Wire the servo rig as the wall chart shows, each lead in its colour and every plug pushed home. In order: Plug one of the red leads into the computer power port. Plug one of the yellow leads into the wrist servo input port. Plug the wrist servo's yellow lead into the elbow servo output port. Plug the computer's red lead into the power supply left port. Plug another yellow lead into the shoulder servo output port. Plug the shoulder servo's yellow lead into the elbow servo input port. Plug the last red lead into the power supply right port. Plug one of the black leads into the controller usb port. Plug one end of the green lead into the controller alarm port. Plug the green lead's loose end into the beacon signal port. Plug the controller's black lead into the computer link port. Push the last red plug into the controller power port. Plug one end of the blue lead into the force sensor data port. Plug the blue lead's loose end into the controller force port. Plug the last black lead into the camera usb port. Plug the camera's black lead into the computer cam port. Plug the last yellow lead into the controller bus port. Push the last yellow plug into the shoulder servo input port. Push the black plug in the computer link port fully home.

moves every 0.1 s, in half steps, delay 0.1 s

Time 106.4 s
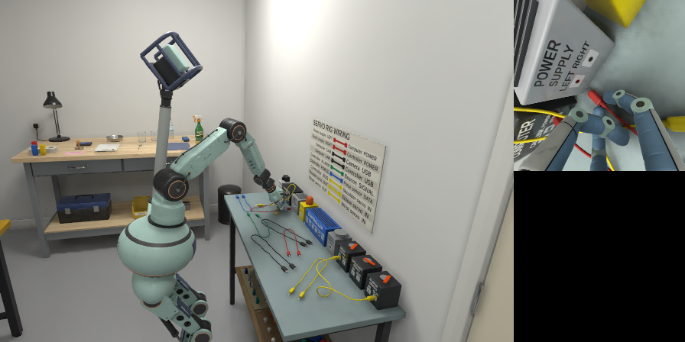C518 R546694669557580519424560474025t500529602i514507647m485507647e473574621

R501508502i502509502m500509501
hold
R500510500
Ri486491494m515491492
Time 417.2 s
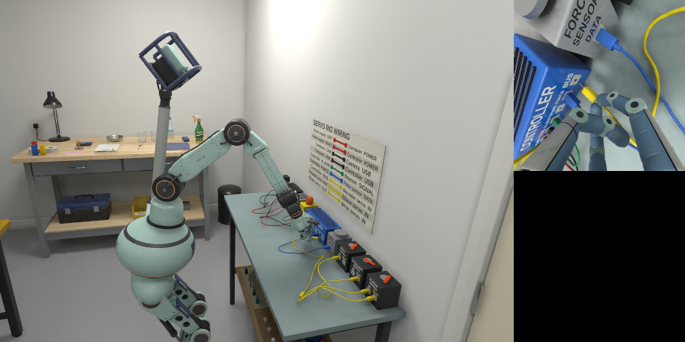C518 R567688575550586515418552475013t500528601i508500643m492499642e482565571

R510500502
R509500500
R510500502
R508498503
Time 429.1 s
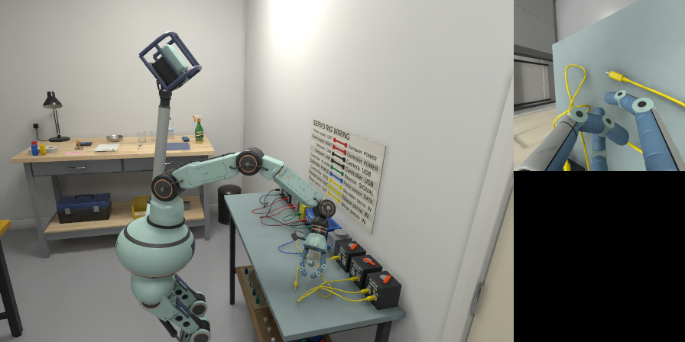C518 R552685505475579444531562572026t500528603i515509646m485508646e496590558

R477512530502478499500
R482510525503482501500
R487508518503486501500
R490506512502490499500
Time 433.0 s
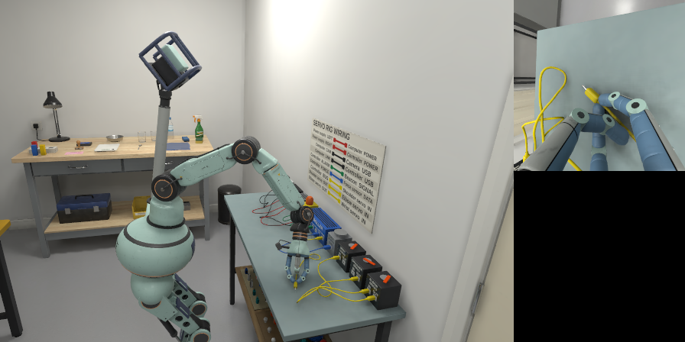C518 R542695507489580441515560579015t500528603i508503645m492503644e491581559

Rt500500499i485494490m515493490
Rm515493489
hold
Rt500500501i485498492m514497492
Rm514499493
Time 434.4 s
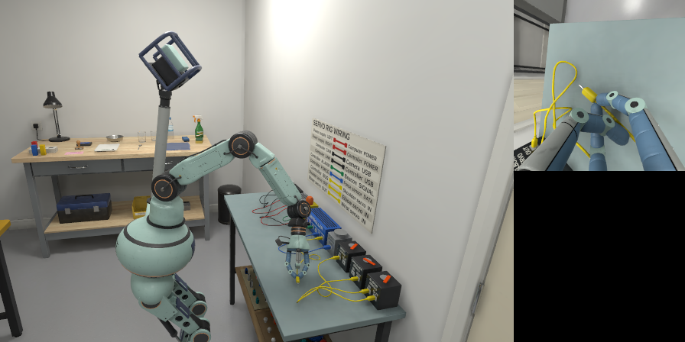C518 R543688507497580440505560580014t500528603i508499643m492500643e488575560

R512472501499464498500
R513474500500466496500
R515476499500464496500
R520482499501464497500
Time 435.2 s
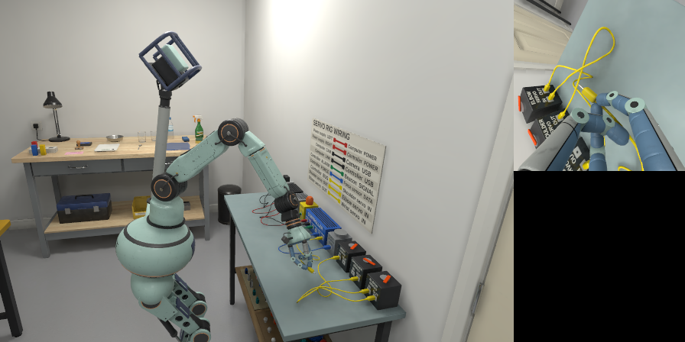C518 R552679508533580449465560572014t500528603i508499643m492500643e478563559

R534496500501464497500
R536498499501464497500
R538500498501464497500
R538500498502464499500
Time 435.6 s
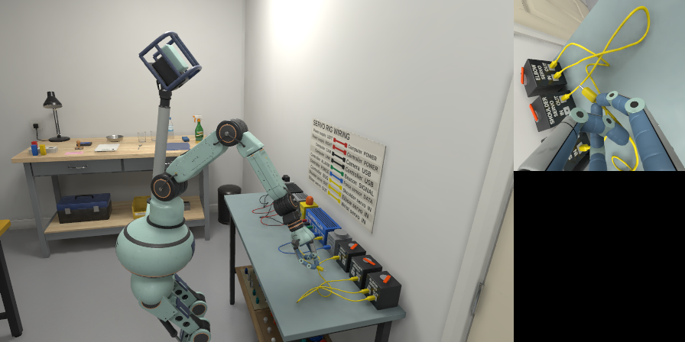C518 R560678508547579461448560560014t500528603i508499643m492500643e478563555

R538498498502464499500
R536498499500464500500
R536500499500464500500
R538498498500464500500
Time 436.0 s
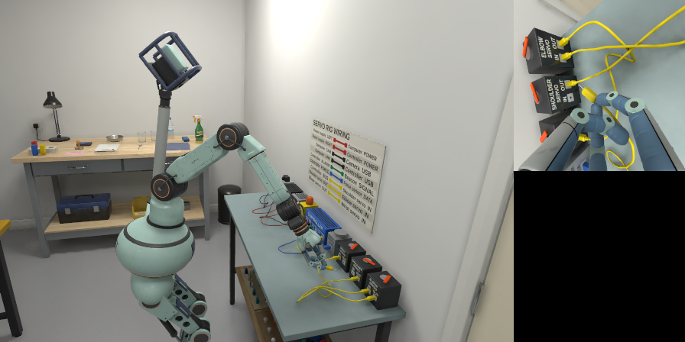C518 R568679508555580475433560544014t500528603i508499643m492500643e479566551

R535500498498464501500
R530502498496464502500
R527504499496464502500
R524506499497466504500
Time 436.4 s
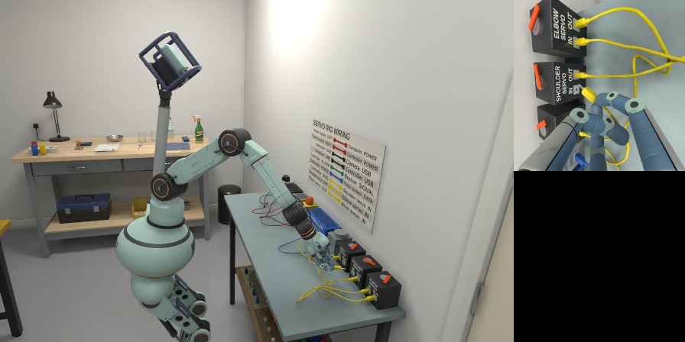C518 R575679508559580490423559523014t500528603i508499643m492500643e482571546

R520510499496466505500
R513514500497466506500
R511514499497466506500
R505516497495470507500
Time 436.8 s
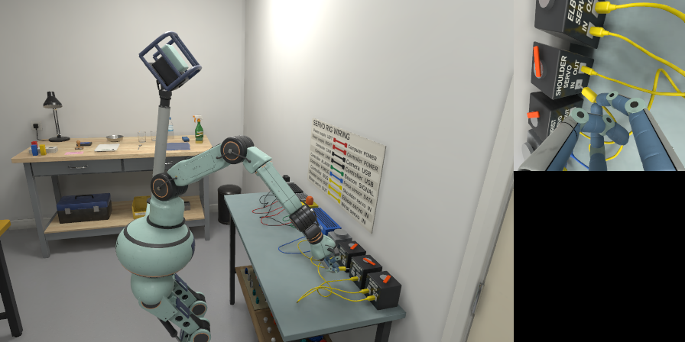C518 R580681509556583503417556500013t500528603i508499643m492500643e484577541

R503514496497476506500
R502510499497480506500
R500508500497484504500
R501504502
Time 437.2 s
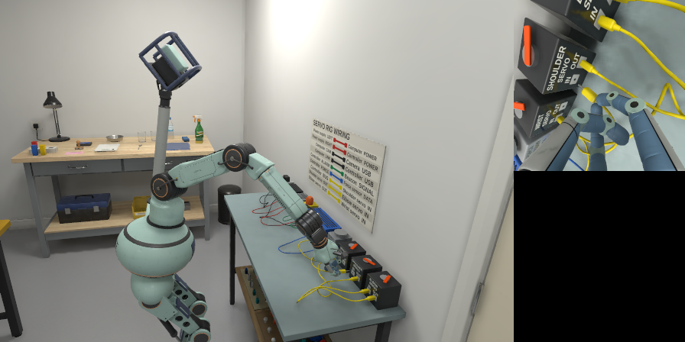C518 R580684508550586511416551482014t500528603i508499643m492500643e486583538

hold
hold
hold
R513512507
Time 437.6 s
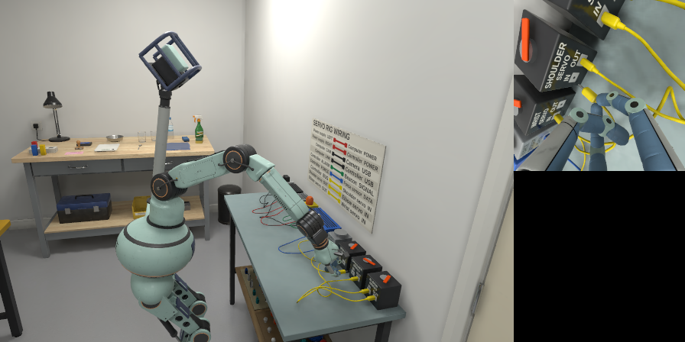C518 R580685508550586513417551479014t500528603i508499643m492500643e487584538

R524522512502502499500
R526518511
R521508505499502498500
R515502503
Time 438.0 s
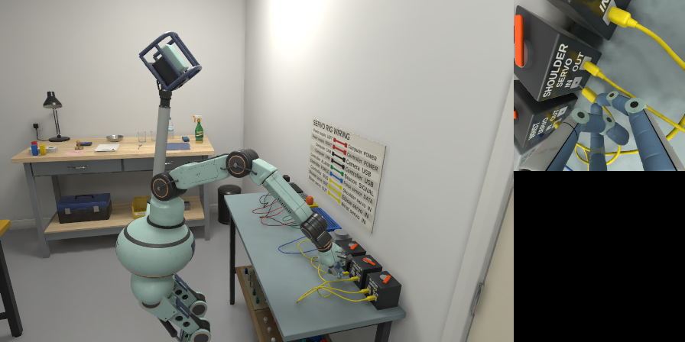C518 R585688510550586513417552480014t500528603i508499643m492500643e489588538

R513500504
hold
hold
hold
R507498501
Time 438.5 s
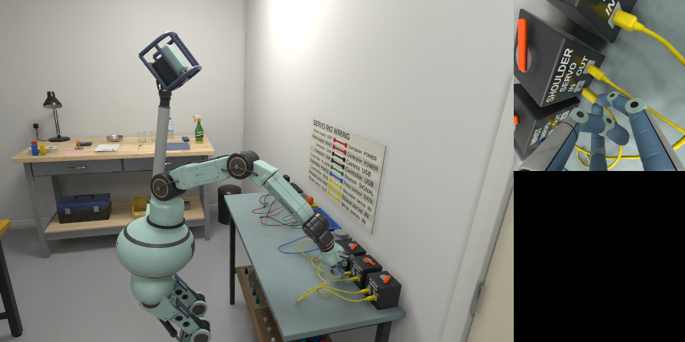C518 R587688511550586512417552480013t500528603i508500643m492501643e490590539

R512498501
R513496502
R509496504
R510494506
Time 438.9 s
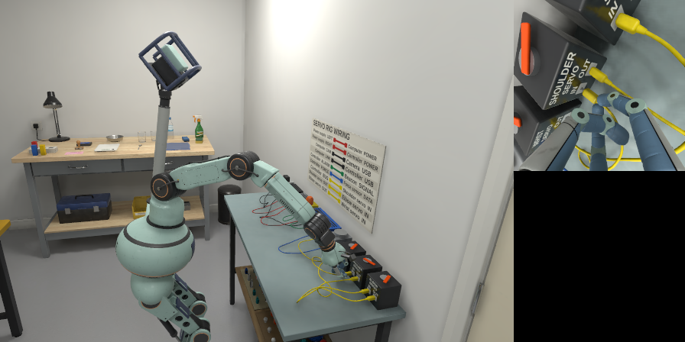C518 R588688511550586512417552480014t500528603i508501644m492502644e490591539

R511498508
R511502508
R513504504t500500499
R514504502
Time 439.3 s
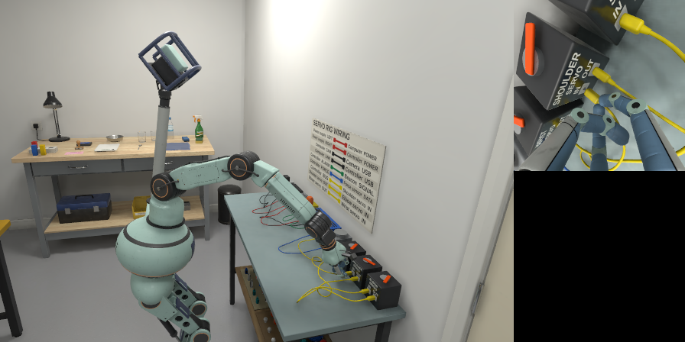C518 R589688512550586512417552480015t500528603i508503644m492504644e491591539

R513500500i485493491m514493491
R514498502t500500501i486492491
R513498504
R511500508m515491491
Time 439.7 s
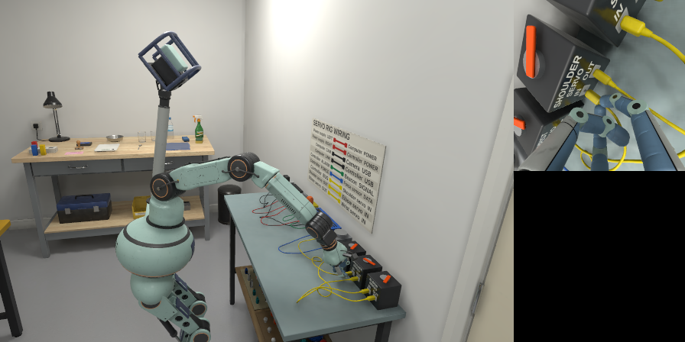C518 R590688511550586512417551480016t500528602i507505644m492506645e491592539

R511502508
R513504507
R513506504
R512504501
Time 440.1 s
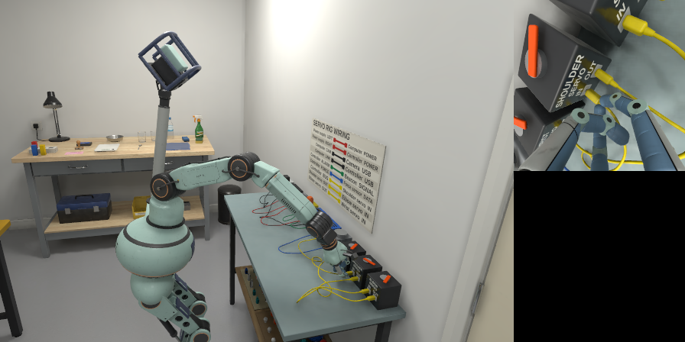C518 R590688512550586512417552480015t500529603i508504644m492505644e491592539

R511502499
R513500500
R513498502
R512500505
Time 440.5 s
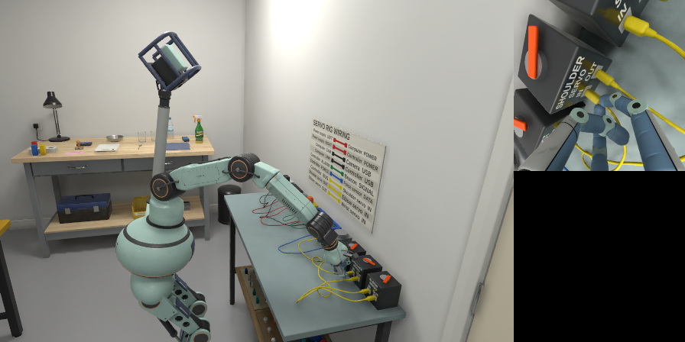C518 R590688512550586512417551480016t500529603i508505644m492505644e491593539

R513502507
R513504507
R513506504
R513506502
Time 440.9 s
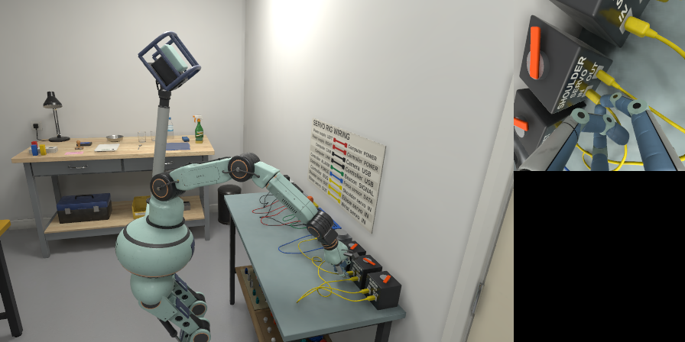C518 R590687512550586512417551480016t500528603i508505645m492506645e491593539

R513504500
R516504501
R515504503
R513504504
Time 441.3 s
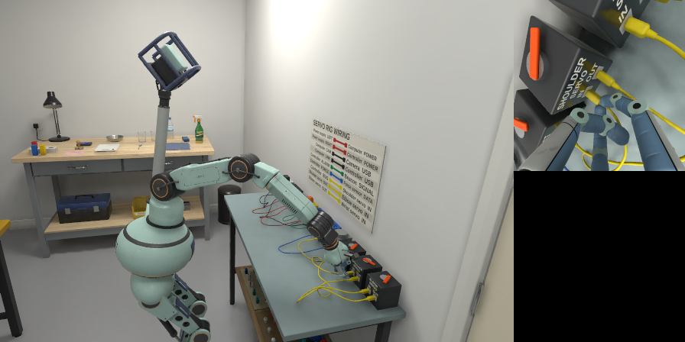C518 R591687512550586512417551480017t500529603i508506645m492507645e491593539

hold
R513504504
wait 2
R511504503
R505504502
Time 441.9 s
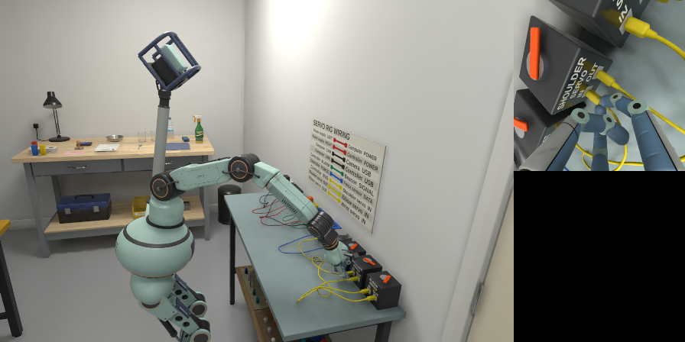C518 R591687512550586512417551480016t500528603i508506645m492506645e491593539

R500504500
R497504499
R496502500
R495502498
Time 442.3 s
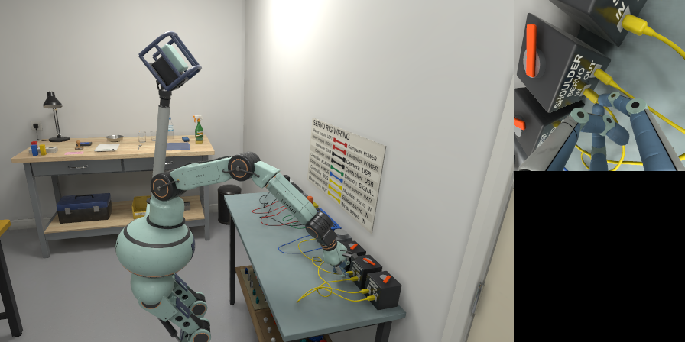C518 R590688512550586512417552480014t500529603i508501644m493502644e491592539

R495502498
hold
R497500499i486499493m514499493
hold
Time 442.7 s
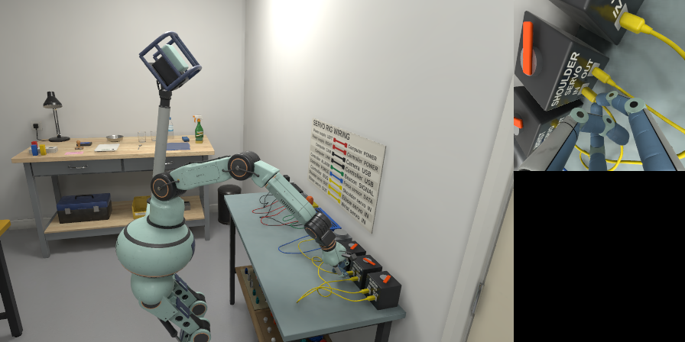C518 R589688512551585512417552480013t500528603i508498643m493499643e491591539

R497498499t500500498
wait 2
Ri509505500m491505500
Ri508505499m492505499
Rt500500501i508505499m492505499
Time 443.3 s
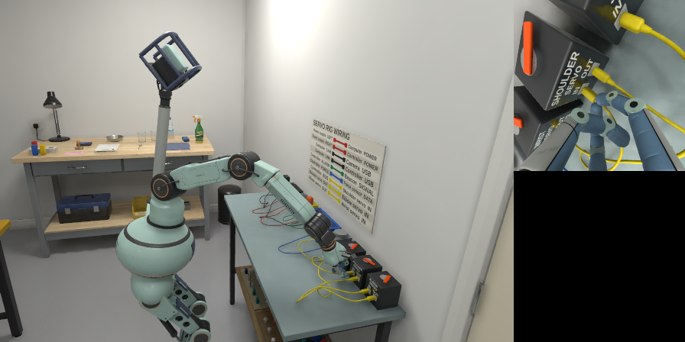C518 R589688511551585512417552480014t500528601i509499643m492500643e490591539

Ri508506502m492506502
Ri503505504m497505504
Rt500500501i500504504m500503504
Ri498503503m502501502
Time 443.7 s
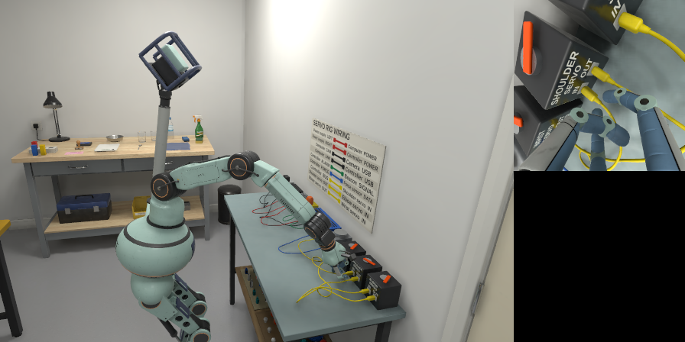C518 R588688511551585512417552480028t500528602i518505644m482507644e490591539

Rt500500498i498502501
Rm502500500
hold
hold
R483476502t500500501
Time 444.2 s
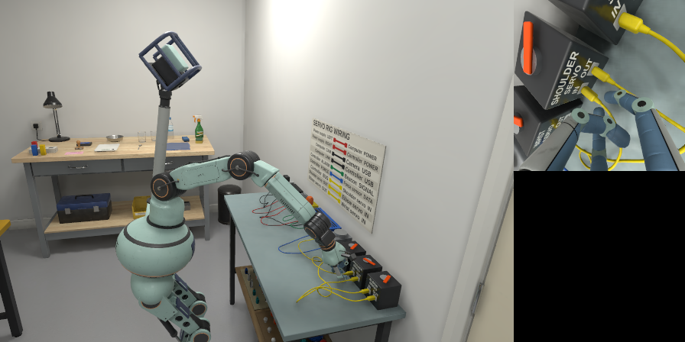C518 R588688511551585512417552480026t500529600i515508646m485508646e490591539

R466454513502502499500
R459458546506504499500t500500502
R459474580508506498500m500501500
R460482596506508499500
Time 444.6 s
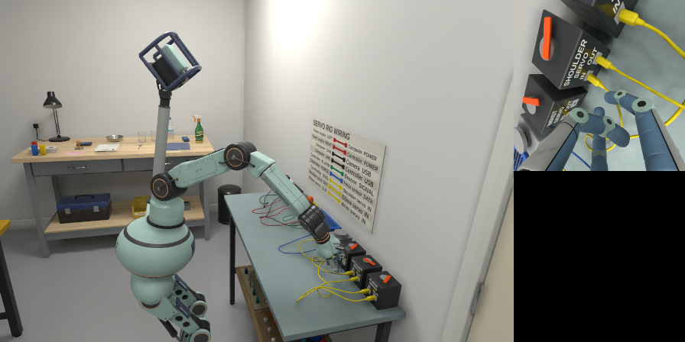C518 R582681516552585513417553482026t500529601i515508646m485508646e486580542

R459484598504506498500
R462486599502504499500
R463490598500504500500
R465492602
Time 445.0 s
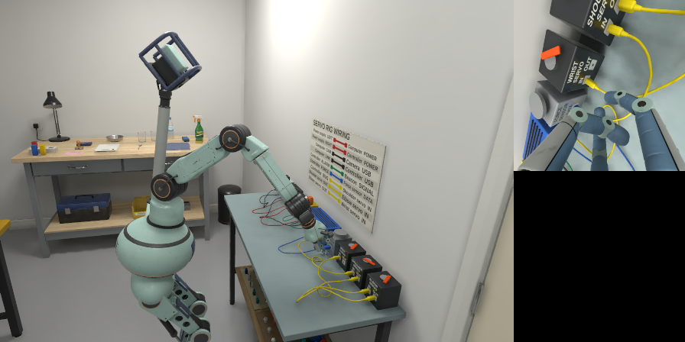C518 R574677538554583513417555488026t500529602i515508646m485509646e481567554

R466494604500502500500
R468496603498500501500
R470498602496498502500
R471500603496498502500
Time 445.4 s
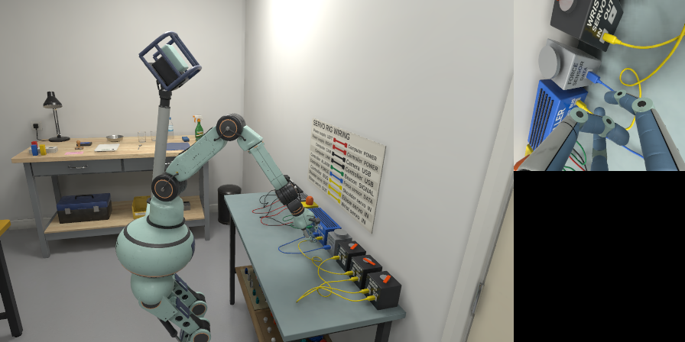C518 R567676560554583511418555489026t500528602i515508646m485509646e476559566

R472500605496496500500
R472500605496496500500
R471500603495496503500
R471502601495494503500
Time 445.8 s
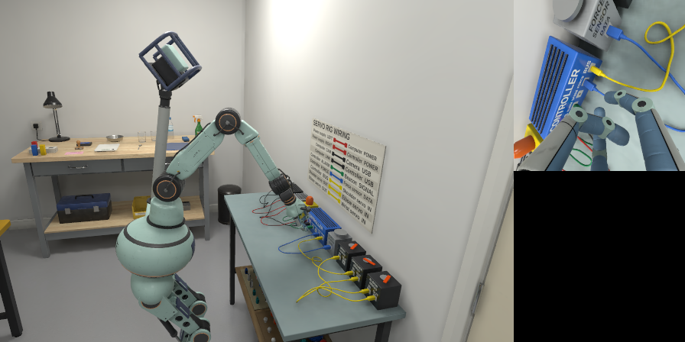C518 R560675583554584509418555485026t500529602i515508646m485509646e472555577

R473502600496494502500
R473500600495494503500
R472500602495494503500
R473500604495494503500
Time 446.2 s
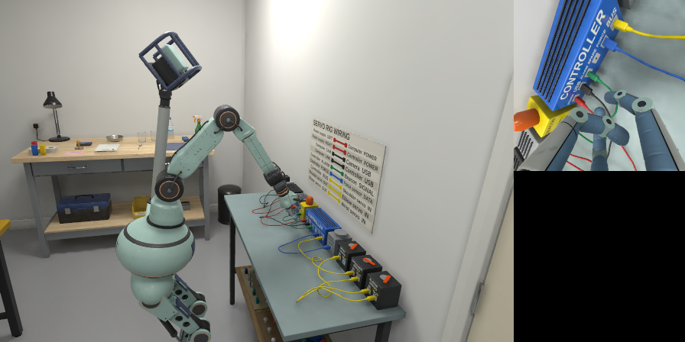C518 R554675606553585507418553479026t500529602i515508646m485509646e469554588

R472500605496494505500
R471500603496496505500
R472500602497496504500
R472500605497496504500
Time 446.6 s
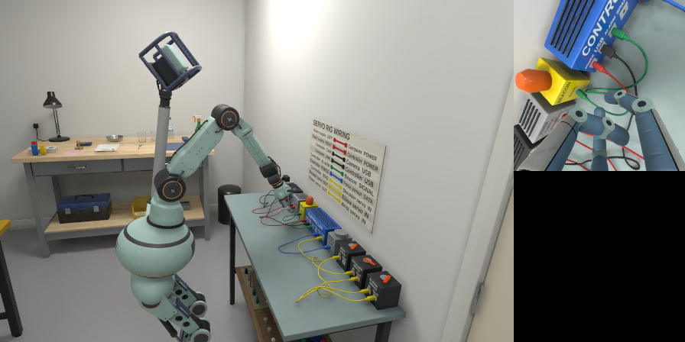C518 R548675629550586505417550474026t500529602i515508646m485509646e467556598

R472500605498496505500
R475502603500498504500
R478502604501498506500
R479504606502500508500
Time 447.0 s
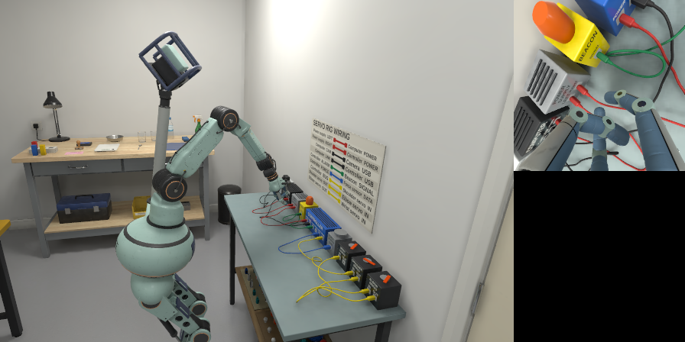C518 R542675652547588505416547471026t500529602i515508646m485509646e465559609

R480506603502502508500
R484506603503502510500
R488506599506502511500
R491508586506502511500
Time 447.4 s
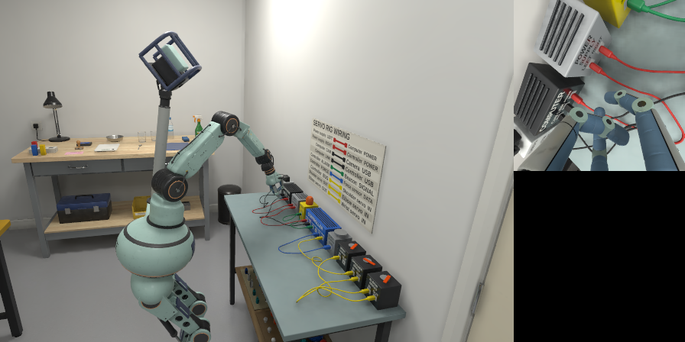C518 R538677675541591505413541473026t500528602i515508646m485509646e465568621

R493508573505502509500
R496506556505502506500
R497504538505500504500
R499502521504500503500
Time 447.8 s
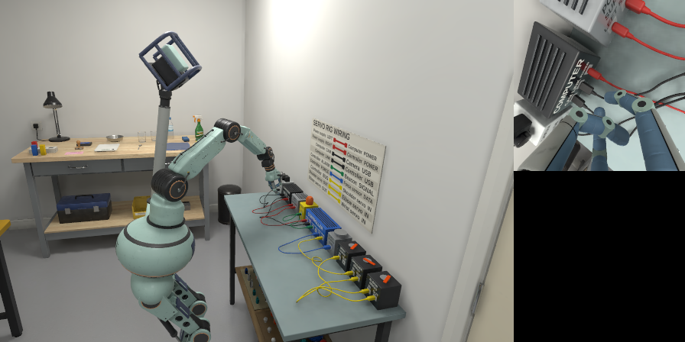C518 R536678692535593508410536476026t500529602i515508646m485509646e466577629

hold
R500500500
hold
hold
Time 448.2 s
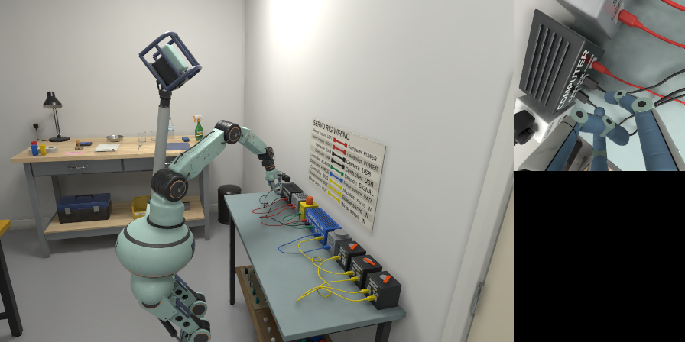C518 R536679695534594509409535477026t500528602i515508646m485509646e467578630

R513514502
R525530505
R522536504
R514532502
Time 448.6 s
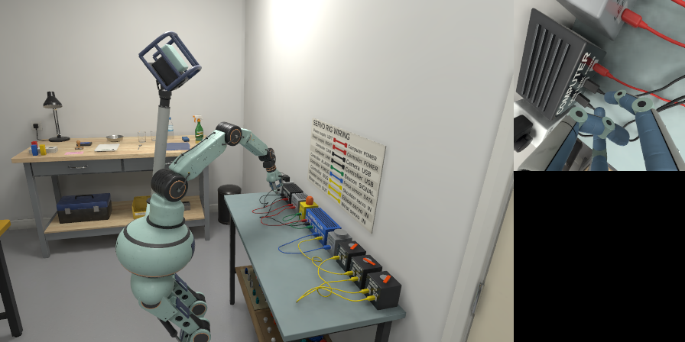C518 R539682695534594509409535476026t500529602i515508646m485509646e468582631

R504526500
R500524500
R500514500
hold
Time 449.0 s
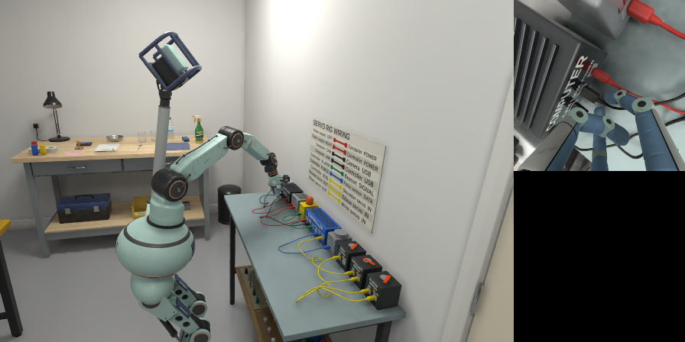C518 R540688696534594509409535477026t500529602i515508646m485509646e470586632

hold
hold
Ri493497500m506496500
Ri486492494m514492494
Ri485492493m514491493
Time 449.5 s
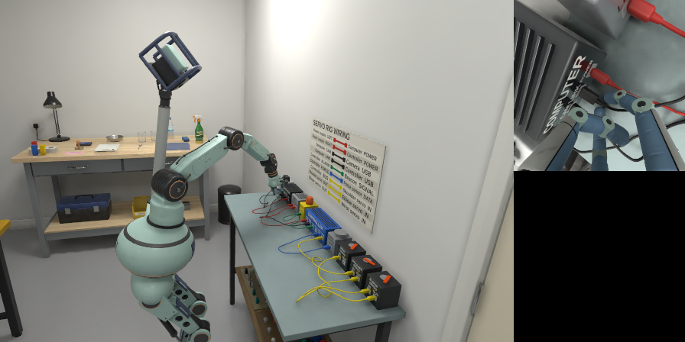C518 R541689696534594509409535477025t500528602i514508647m486508647e470587632

Ri488493493m512493493
Ri484492489m516492489
Rm517493489
R503500501t500500499i484494490m516494490
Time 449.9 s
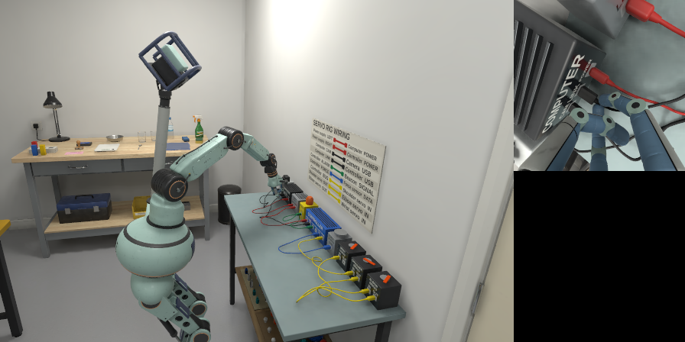C518 R540689695534594509409535476015t500528603i508503644m492503644e470587632

Rt500499498i484495491
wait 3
R505498502
hold
R507496501
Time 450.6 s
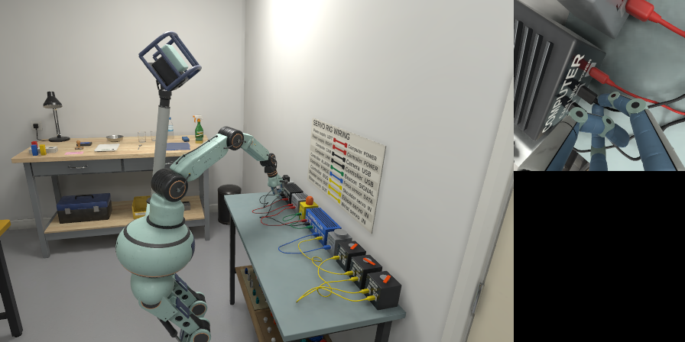C518 R540689695534594509409535476014t500528600i508502644m492502644e470587633

R508496503
hold
R505498502
hold
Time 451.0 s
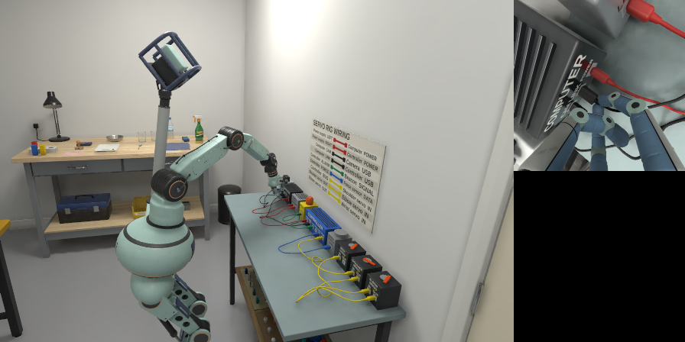C518 R540688696534594509409535476014t500527601i508502644m492502644e470587633

hold
hold
R512500501
R514498502
R513498502
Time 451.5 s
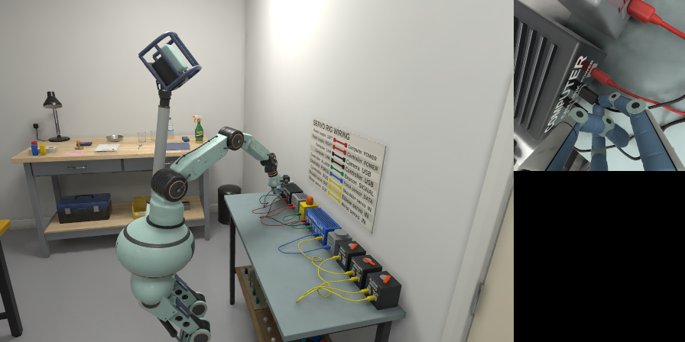C518 R541688695534594509409535476014t500528600i508504644m492504645e470587632

R513498504
R514500506
hold
R511502503
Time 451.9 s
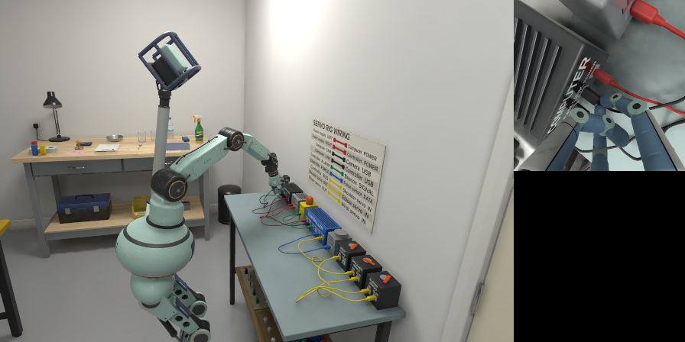C518 R541688696533594509409534476016t500527601i508506645m492506645e471588633

hold
R512502501
R513500500
R513498502
R511498503
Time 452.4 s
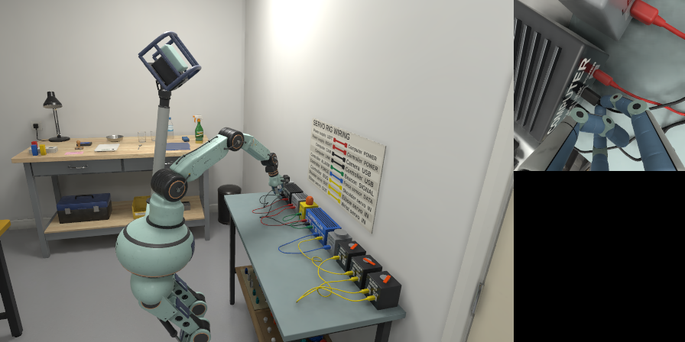C518 R542688696533594509409535476017t500528600i508506645m491507645e471588633

hold
R512500505
hold
R513500502
hold
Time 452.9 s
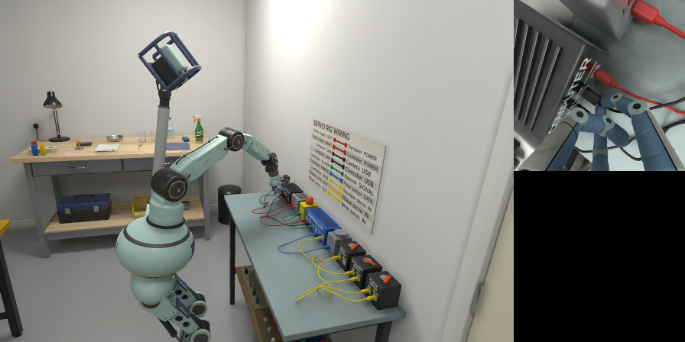C518 R542688696533594509409534476017t500527601i508507645m492507645e471588633

hold
R503502501
R500502500
R500500500
R499500498
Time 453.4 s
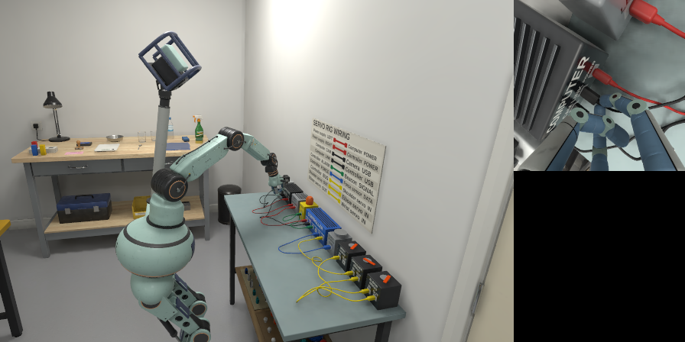C518 R541688696534594509409535476015t500528600i508504645m491505645e470587633

hold
hold
R503498501
hold
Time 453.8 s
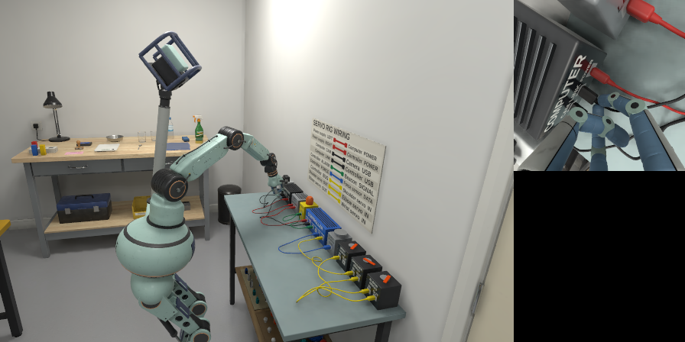C518 R540688696534594509409535476014t500527601i508502644m491503644e470586632

Ri502502499m499501498
Rt500500499i508505499m492505499
Ri508505499m492505499
Ri508505499m492505499
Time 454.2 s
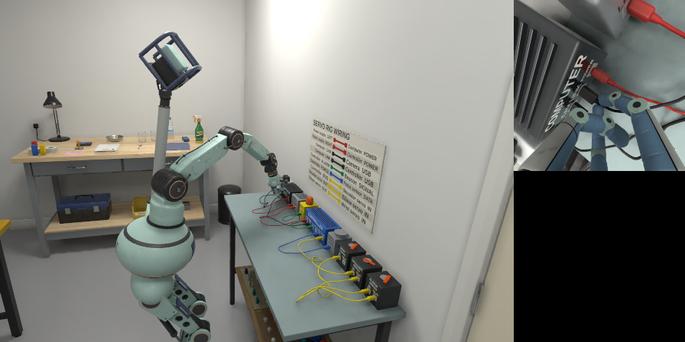C518 R541688696534594509409535477017t500527600i510503643m489504643e470586632

Rt500500501i507505502m493505502
Rt500501502i504504503m497503503
Ri501502503
Rt500501502m501500502
